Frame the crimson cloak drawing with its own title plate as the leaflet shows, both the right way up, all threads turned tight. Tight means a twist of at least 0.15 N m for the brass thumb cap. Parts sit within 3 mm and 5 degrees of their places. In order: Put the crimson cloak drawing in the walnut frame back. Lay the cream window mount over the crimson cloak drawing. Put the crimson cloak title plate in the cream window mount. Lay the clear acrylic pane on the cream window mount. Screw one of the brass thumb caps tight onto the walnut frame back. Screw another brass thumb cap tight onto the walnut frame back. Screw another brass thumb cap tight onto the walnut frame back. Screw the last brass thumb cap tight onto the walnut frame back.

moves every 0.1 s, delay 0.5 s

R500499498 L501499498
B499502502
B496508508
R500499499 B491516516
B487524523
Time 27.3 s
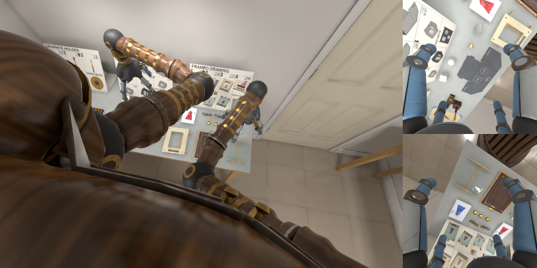C565 R555704361500600500411500545195t500390679i609500679m500609679r391500679e498638273 L410684410500600500589500455195t500610679i610500679m500390679r390500679e498622355

B483531530
L496500499 B479537536
B476542541
B474546546
L501498498 B472549549
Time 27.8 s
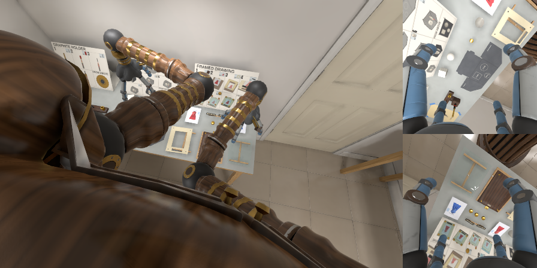C565 R554704361500600500411500545195t500390679i609500679m500609679r391500679e498638273 L408684410499600500589500455195t500610679i610500679m500390679r390500679e499622355

B470550550
B470551551
B471550551
B472548548
B474545545
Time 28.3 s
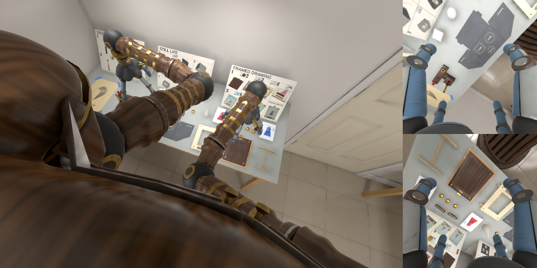C565 R554704361500600500411500545195t500390679i609500679m500609679r391500679e497638273 L409684410500600500589500455195t500610679i610500679m500390679r390500679e497622355

B477541541
B480535536
B484529529
B488522522
B492515514
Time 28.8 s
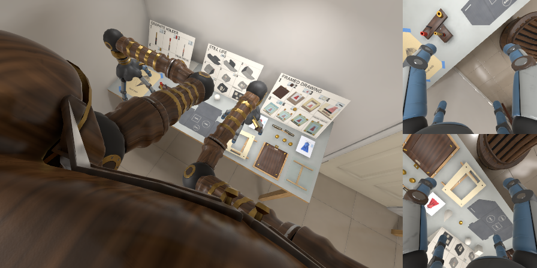C565 R556703361500600500411501545195t500390679i609500679m500609679r391500679e499638273 L410684410500600500589500455195t500610679i610500679m500390679r390500679e499622355

B496507507
hold
hold
hold
hold
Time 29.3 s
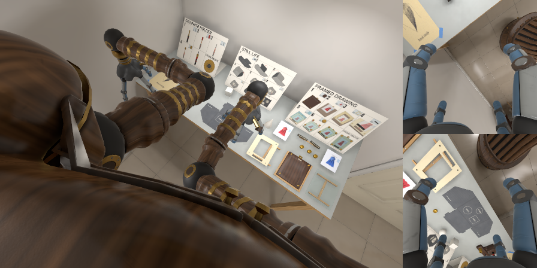C565 R556703361501600500411501545195t500390679i609500679m500609679r391500679e500638274 L411684410501600500589499455195t500610679i610500679m500390679r390500679e500622355

hold
R499499498e505503501 L499499498
Re514513497
R503500499e521520494
Re524521493
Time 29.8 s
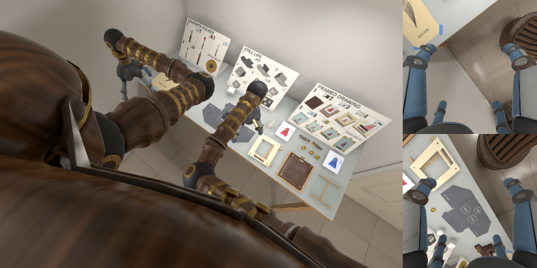C565 R555704361500600500411500545195t500390679i609500679m500609679r391500679e497638273 L409684410500600500589500455195t500610679i610500679m500390679r390500679e497622355

Re524520493
Re524518494
R500499498e525517495
Re525515496
Re525514497
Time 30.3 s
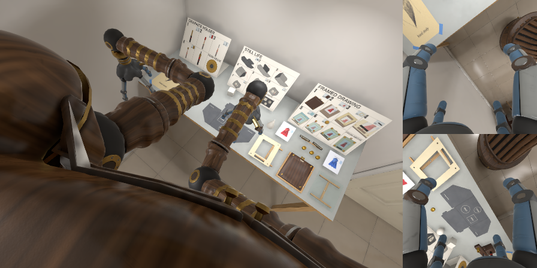C565 R555703361501600500411501545195t500390679i609500679m500609679r391500679e505646270 L410684410500600500589500455195t500610679i610500679m500390679r390500679e498622355

Re524512497
Re523510498
Re522509499
Re522508499
Re521507499
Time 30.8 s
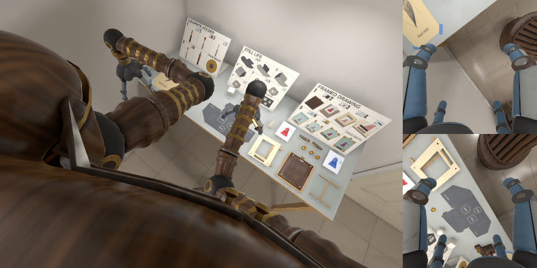C565 R555703361501600500411501545195t500390679i609500679m500609679r391500679e519656266 L410684410500600500589500455195t500610679i610500679m500390679r390500679e498622355

Re516504500
hold
hold
hold
hold
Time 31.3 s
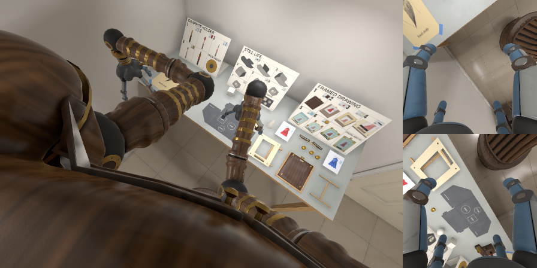C565 R555703361501600500411501545195t500390679i609500679m500609679r391500679e531661263 L410684410500600500589500455195t500610679i610500679m500390679r390500679e498622355

hold
R501499500500501500500
R502499501
R503498502501502500500e504499505
R503497503502503500500e506500504
R503497503502503501500e505499506
R504497504501504501500
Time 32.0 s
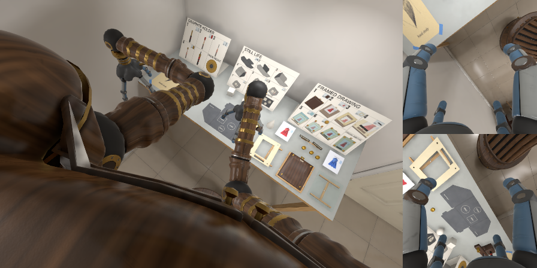C565 R555704361500600500411500545195t500390679i609500679m500609679r391500679e532662263 L410684410500600500589500455195t500610679i610500679m500390679r390500679e498622355

R505496506501504500500e505497508
R506496507502505500500e508498508
R507496507502506501500e508498508
R507496508502506501500e508497509
R509495508502506501500e509497509
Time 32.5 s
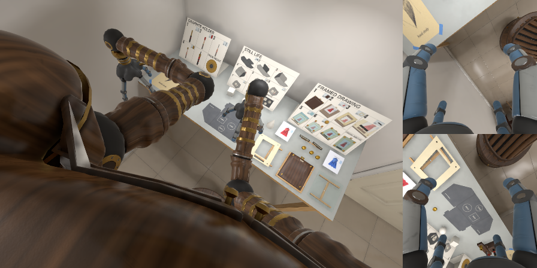C565 R556703364500600501413499549195t500390679i609500679m500609679r391500679e534662265 L410684410500600500589500455195t500610679i610500679m500390679r390500679e498622355

R509495508502507501500e510497509
R510495509503508501500e511497509
R512495510503508501500e512497509
R513495510502508501500e513497510
R513495510502509501500e514497510
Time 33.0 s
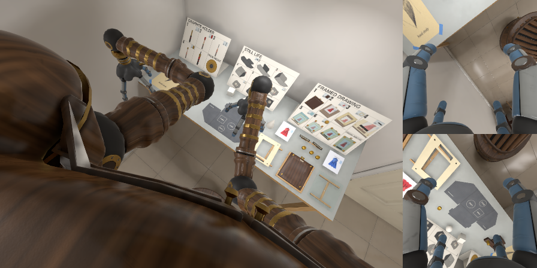C565 R560701369499600504419497558195t500390679i609500679m500609679r391500679e539661269 L410684410500600500589500455195t500610679i610500679m500390679r390500679e498622355

R514495510503509501500e515497509
R516495509503510501500e516497508
R517496508502510501500e517497508
R518497508502510501500e518497508
R518497507502511501500e518496507
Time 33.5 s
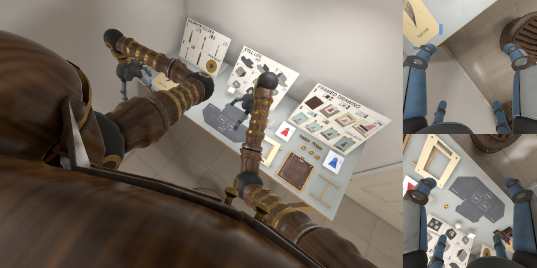C565 R566698375499600508429494570195t500390679i609500679m500609679r391500679e545660273 L410684410500600500589500455195t500610679i610500679m500390679r390500679e498622355

R519497506502511501500e519496507
R520498505502511502500e520497506
R522499504502512502500e521497506
R523500504501512501500e521496505
R523501502501512501500e521496504
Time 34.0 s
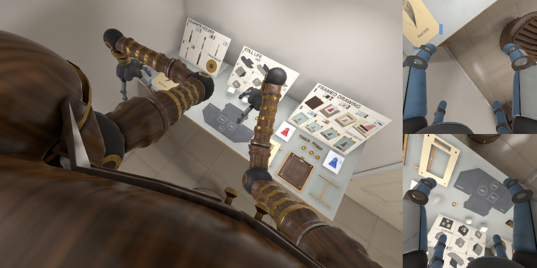C565 R574697381499599511444490582195t500390679i609500679m500609679r391500679e554659276 L410684410500600500589500455195t500610679i610500679m500390679r390500679e498622355

R523501501501512501500e522497503
R524502499501512501500e522497502
R525503498500512502500e522497501
R525504497500512502500e522496501
R525505496500512501500e522496499
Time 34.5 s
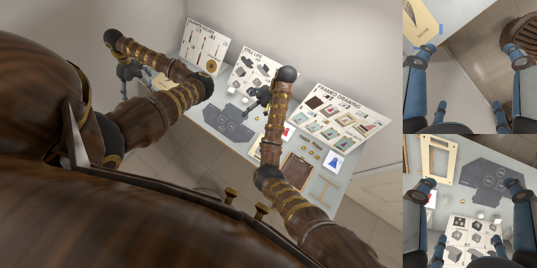C565 R586697385500599513464488592195t500390679i609500679m500609679r391500679e565658277 L410684410500600500589500455195t500610679i610500679m500390679r390500679e497622355

R525506494500512501500e522497498
R525507492500512501500e522497497
R525507491499512501500e521497497
R525508490499512502500e521496497
R524509489499512502500e520497496
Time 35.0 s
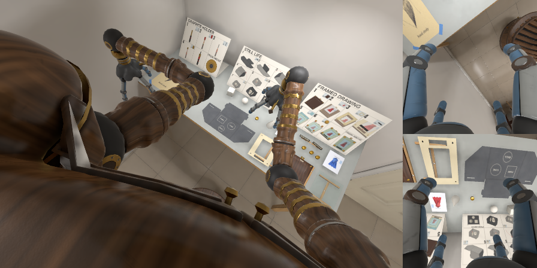C565 R599699385501599513487487598195t500390679i609500679m500609679r391500679e577657276 L409684410500600500589500455195t500610679i610500679m500390679r390500679e497622355

R523509488499512501500e519497495
R523510486499512501500e519497494
R522510486498511501500e518496494
R521510486498511501500e517496495
R520510485499510501500e517497494
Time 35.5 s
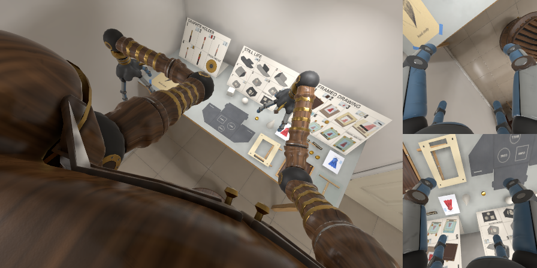C565 R612703381501599511511489599195t500390679i609500679m500609679r391500679e588656273 L409684410500600500589500455195t500610679i610500679m500390679r390500679e497622355

R520510485499510501500e516497493
R518510485498510501500e515497495
R517509485498509501500e514497495
R515509485498508501500e512497495 L500499499
R514508485498508501500e511497495
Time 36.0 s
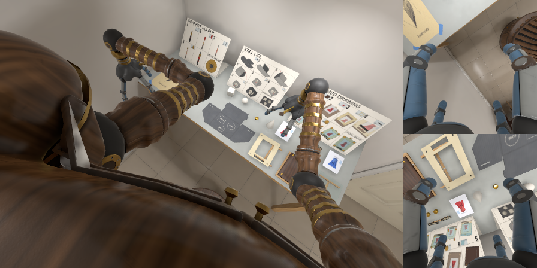C565 R624710374502600507533492594195t500390679i609500679m500609679r391500679e596656268 L409684410500600500589500455195t500610679i610500679m500390679r390500679e497622355

R513508486499507501500e511497495
R512508487499507501500e510497496
R510507488499506500500e509497497
R508506489499505500500e508497498
R507505490499505501500e507497499
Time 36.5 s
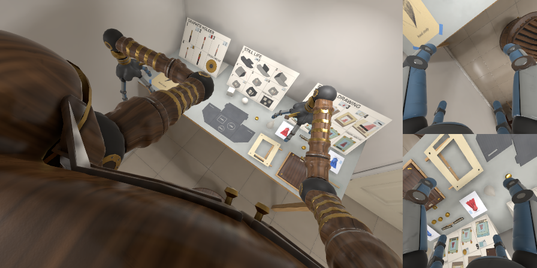C565 R633715367501600504549496587195t500390679i609500679m500609679r391500679e603656263 L409684410500600500589500455195t500610679i610500679m500390679r390500679e497622355

R506504491499504501500e506497500
R505503493499503500500e505497501
R504502494e505497501
R502501495499501500500
hold
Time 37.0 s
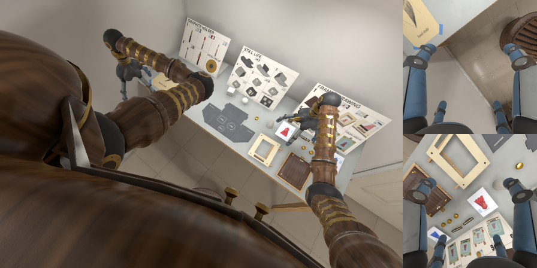C565 R639720361500600501559499581195t500390679i609500679m500609679r391500679e606656260 L409684410500600500589500455195t500610679i610500679m500390679r390500679e497622355

hold
R500499499
hold
hold
R500498498
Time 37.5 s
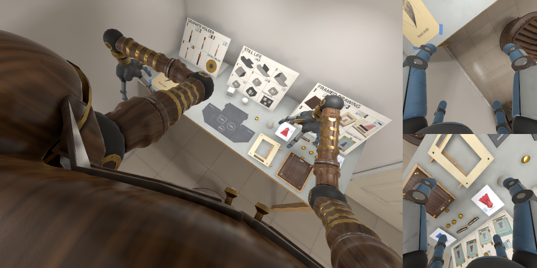C565 R641721358500600500563500578195t500390679i609500679m500609679r391500679e608655259 L409684410500600500589500455195t500610679i610500679m500390679r390500679e497622355

hold
hold
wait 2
Re512494499
Re520490496
Re522488496
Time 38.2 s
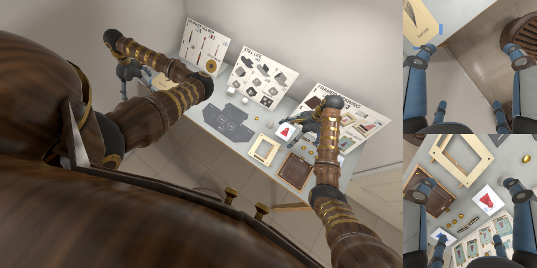C565 R642721358500600500563500578195t500390679i609500679m500609679r391500679e608655258 L409684410500600500589500455195t500610679i610500679m500390679r390500679e497622355

Re521487497
Re522486498
Re522485499
Re522484499
Re522482500
Re522481501
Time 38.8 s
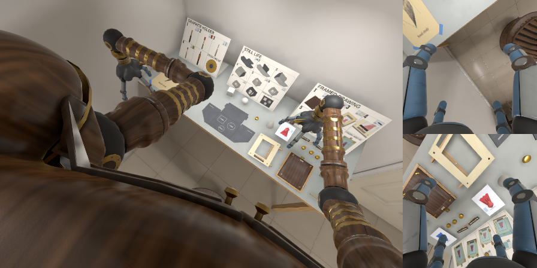C565 R641721358501600500563500578195t500390679i609500679m500609679r391500679e616652256 L409684410500600500589500455195t500610679i610500679m500390679r390500679e497622355

Re522480502
Re521479503
Re520477504
Re520476505
Re519475506
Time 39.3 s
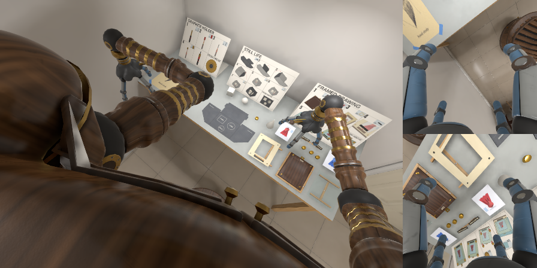C565 R641721358501600500563500578195t500390679i609500679m500609679r391500679e628644254 L409684410500600500589500455195t500610679i610500679m500390679r390500679e497622355

Re517475508
Re516474509
Re515473510
Re513473511
Re512472513
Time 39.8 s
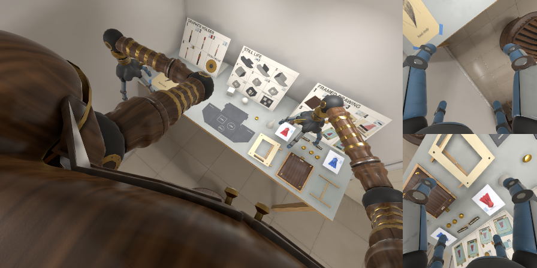C565 R641721358501600500563500578195t500390679i609500679m500609679r391500679e639632254 L409684410500600500589500455195t500610679i610500679m500390679r390500679e497622356

Re510472514
Re508472515
Re506473516
Re505473517
Re503473518
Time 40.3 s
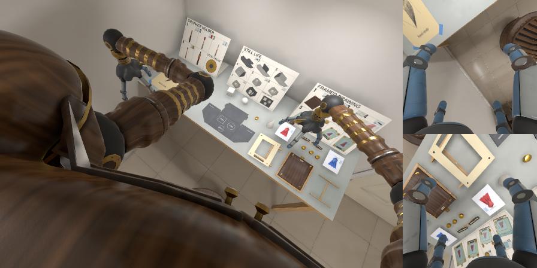C565 R641721358501600500563500578195t500390679i609500679m500609679r391500679e648617258 L409684410500600500589500455195t500610679i610500679m500390679r390500679e497622355

Re501474518
Re499481515
hold
hold
hold
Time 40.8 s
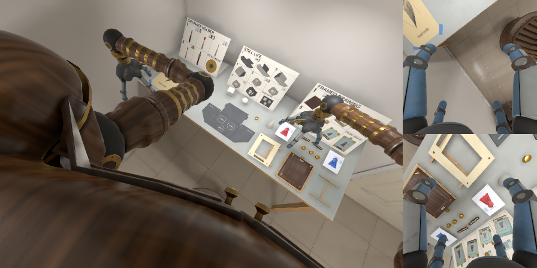C565 R641721357500600500563500578195t500390679i609500679m500609679r391500679e652601265 L409684410500600500589500455195t500610679i610500679m500390679r390500679e497622355

hold
hold
hold
hold
Re499503502 Le501503502
hold
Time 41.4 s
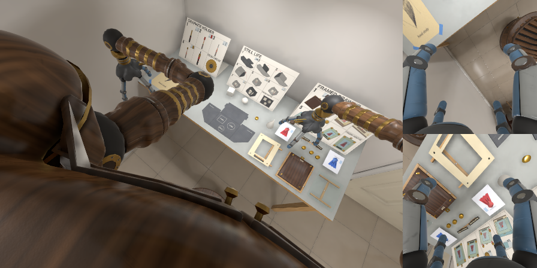C565 R641721357500600500563500578195t500390679i609500679m500609679r391500679e653596268 L409684410500600500589500455195t500610679i610500679m500390679r390500679e497622355

Re500505501 L500498499e501504502
R500497499e500505501 Le500504503
Re501506501 Le500506503
R500498499e501506501 Le500506503
Re501508501 Le500507503
Re501508501 Le500508504
Re502508501 Le500508504
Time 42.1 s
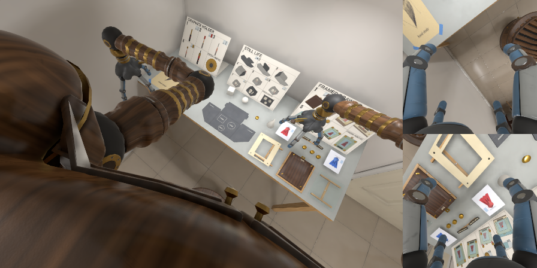C565 R641717357500600500563500578195t500390679i609500679m500609679r391500679e654594267 L409680410500600500589500455195t500610679i610500679m500390679r390500679e497620356

Re502508501 L499499499e500509505
Re502508501 Le500509505
R499499499500501500500e502509501 Le500510505
Re502509500 Le500510505
Re502511500 Le500510505
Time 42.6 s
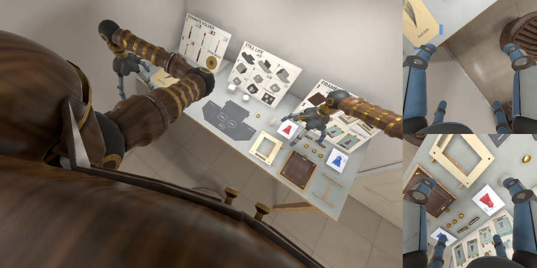C565 R641711357500600500563500578195t500390679i609500679m500609679r391500679e656590266 L409674410500600500589500455195t500610679i610500679m500390679r390500679e497618358

R500498499e502510501 Le500510505
Re501510501 Le500511505
Re501511501 Le500511505
Re501511501 Le500510505
Re501511501 Le499510505
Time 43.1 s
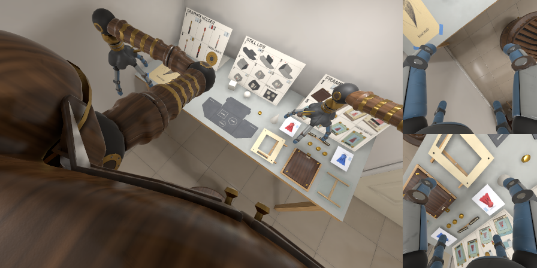C565 R641701357500600500563500577195t500390679i609500679m500609679r391500679e658584265 L409663410500600500589500455195t500610679i610500679m500390679r390500679e498614361

Re501511501 Le499510505
Re501511501 Le499510505
Re500511501 Le499510505
Re500510502 Le499510505
Re500510502 Le499510505
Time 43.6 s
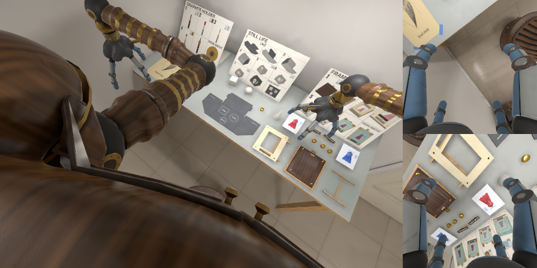C565 R641690358500600500563500577195t500390679i609500679m500609679r391500679e660577263 L409652410500600500589500455195t500610679i610500679m500390679r390500679e497609363

Re500511501 Le499510505
Re500512501 Le499510505
Re500512501 Le499510505
R499500499e500512501 Le499510505
Re499512501 Le498510505
